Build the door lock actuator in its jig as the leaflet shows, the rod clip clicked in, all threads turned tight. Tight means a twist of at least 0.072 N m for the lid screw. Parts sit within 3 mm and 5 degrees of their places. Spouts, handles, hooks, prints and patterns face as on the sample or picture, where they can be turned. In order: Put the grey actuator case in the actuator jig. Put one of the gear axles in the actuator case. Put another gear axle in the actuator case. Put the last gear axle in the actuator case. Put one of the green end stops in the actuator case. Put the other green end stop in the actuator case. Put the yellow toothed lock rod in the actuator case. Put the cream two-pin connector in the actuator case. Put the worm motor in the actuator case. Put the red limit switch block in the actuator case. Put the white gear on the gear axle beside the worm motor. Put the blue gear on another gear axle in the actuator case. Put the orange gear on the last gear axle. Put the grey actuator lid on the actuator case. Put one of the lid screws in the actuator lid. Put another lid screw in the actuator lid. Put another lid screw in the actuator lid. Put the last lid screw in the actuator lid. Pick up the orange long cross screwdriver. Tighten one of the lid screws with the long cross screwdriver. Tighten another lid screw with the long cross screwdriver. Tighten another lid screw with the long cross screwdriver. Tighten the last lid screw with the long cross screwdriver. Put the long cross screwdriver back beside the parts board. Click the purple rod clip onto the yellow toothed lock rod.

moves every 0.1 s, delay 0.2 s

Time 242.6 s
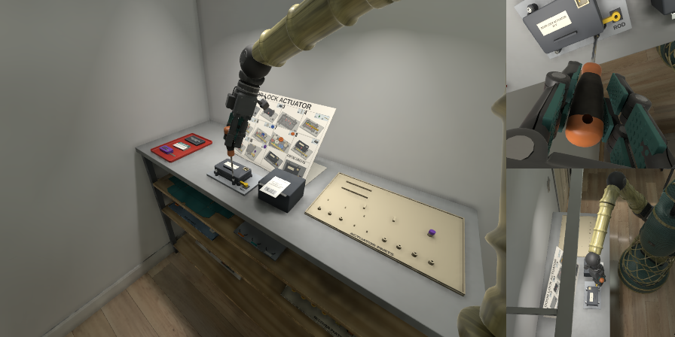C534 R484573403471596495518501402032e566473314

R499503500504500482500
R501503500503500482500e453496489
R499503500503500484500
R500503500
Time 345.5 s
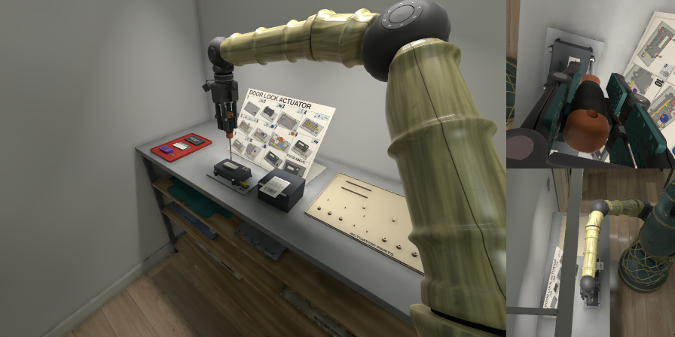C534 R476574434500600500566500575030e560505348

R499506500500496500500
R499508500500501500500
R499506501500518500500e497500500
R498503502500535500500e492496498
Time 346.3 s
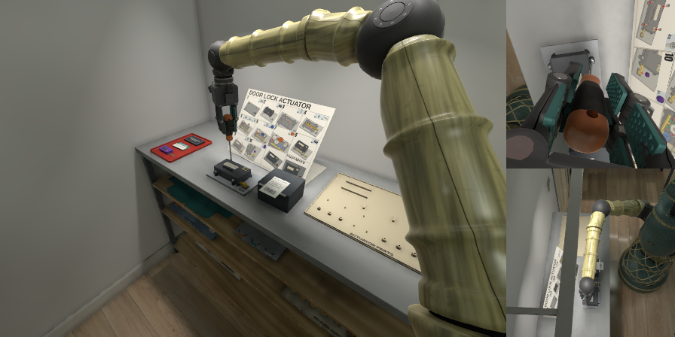C534 R476577435500600499594500535030e557504347

R501505501501546500500e488489491
R500505500501534500500
R499505499501519500500
R499505500
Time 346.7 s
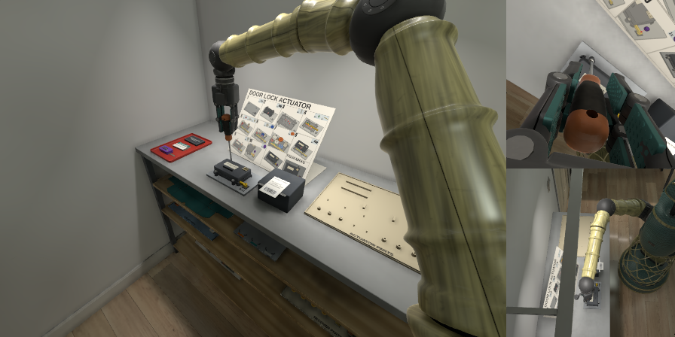C534 R476577436500600500595500469030e551499343

hold
hold
R500503500499498500500
R500501500500495500500
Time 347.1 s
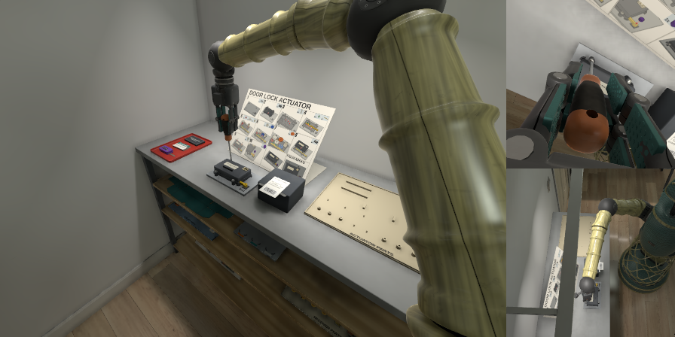C534 R476577435500600500589500454030e549497341

R500497500
R500493500500496501500
R500493500500486500500
R499496499500473500500e509507506
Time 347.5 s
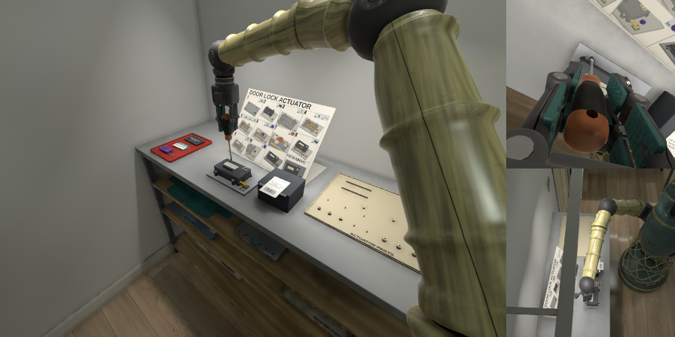C534 R476576435500600500591500458030e549497341

R499499499499462500500e513511509
R499500499499456500500
R500499498500453500500e515512510
R499499497500453500500
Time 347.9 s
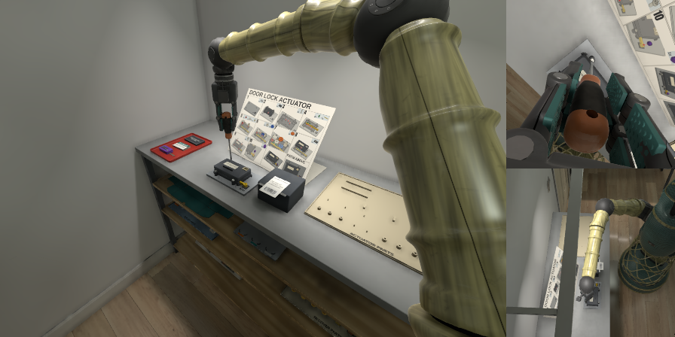C534 R476574435500600500600500502030e553499343

R500499498500453500500
R500500498499454500500e511513509
R500500498499459500500
R500500500500466500500
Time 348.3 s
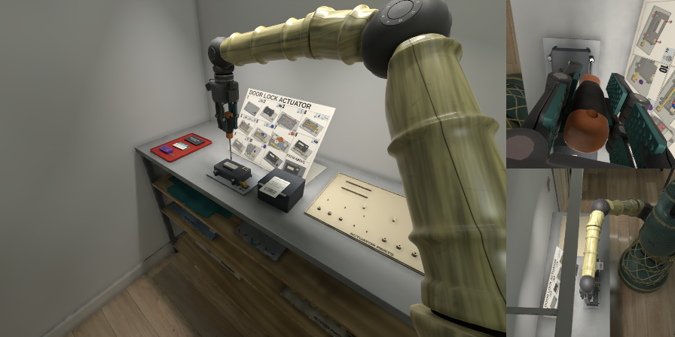C534 R476574434500600500575500566030e559504347

R500500499500480500500
hold
hold
hold
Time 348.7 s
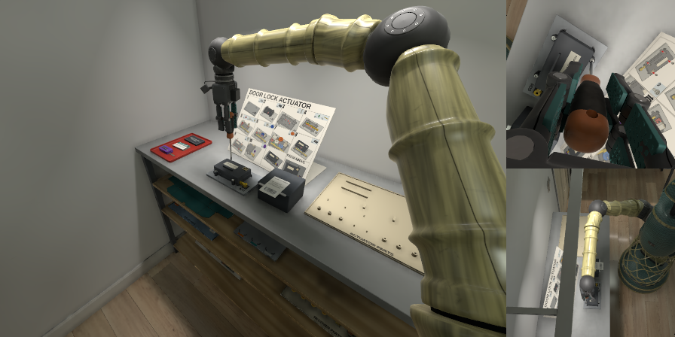C534 R476574434500600500542500591030e562508349

R499501500500497499500e501503502
R499503500500494499500
R499506500500496500500
R500507500500502500500
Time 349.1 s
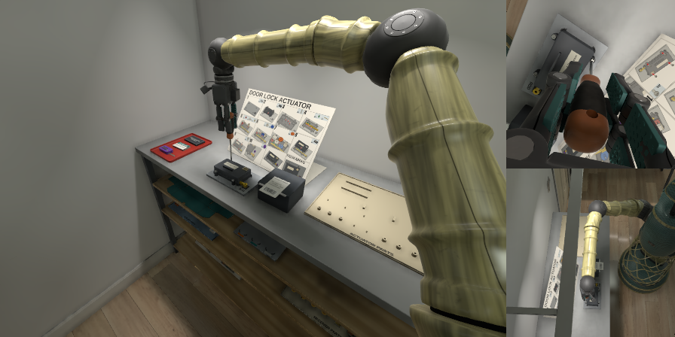C534 R476575434500600500539500592030e562508350

R499505501501518500500
R497503502500535500500e491494496
R497504503500547500500
R498504503501553501500
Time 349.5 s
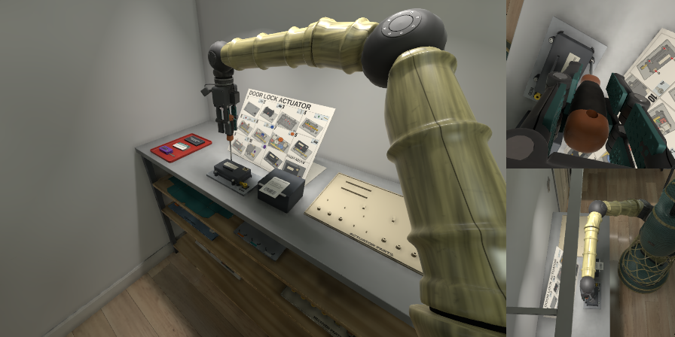C534 R476577434500600500554500584030e561508350

R500504502502556501500e489487491
R500504502501556501500e488488491
R500504501501548500500e488489491
R500505500501537500500
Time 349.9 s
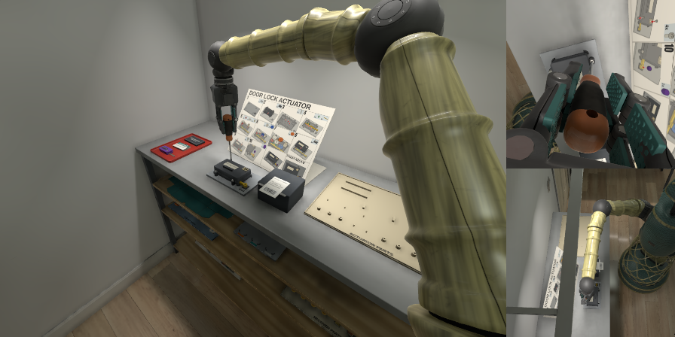C534 R476577435500600500597500523030e556503347

R500505499501523500500
hold
hold
R500503501499498500500
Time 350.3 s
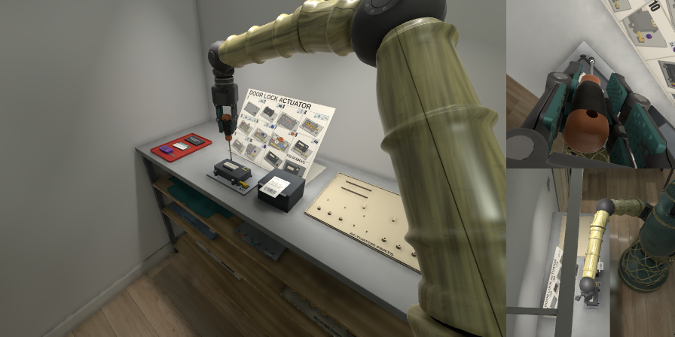C534 R476577435500600501598500479030e552499344

R500500501499494500500
R500496500500495501500
R500491499500496501500
R500483499500488500500
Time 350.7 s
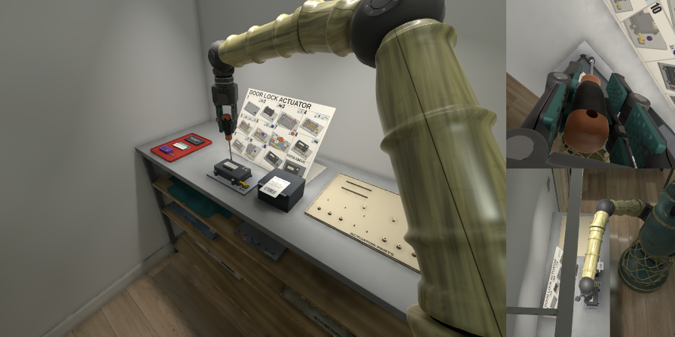C534 R476576435501600500599499483030e552499343

R500478498500476499500
R504481494500463500500e517502502
R509486489500453500500e527504503
R513492487499449500500e530505503
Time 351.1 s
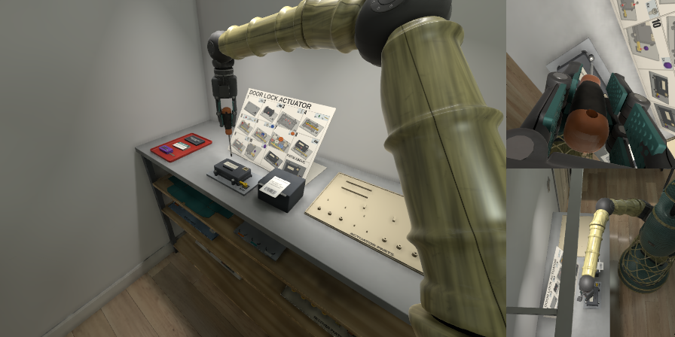C534 R477569435500600500599500510030e553499343

R513496486499448500500e530507503
R512499486499447500500e530509503
R513500486499447499500e529510503
R514499487499448499500e528510502
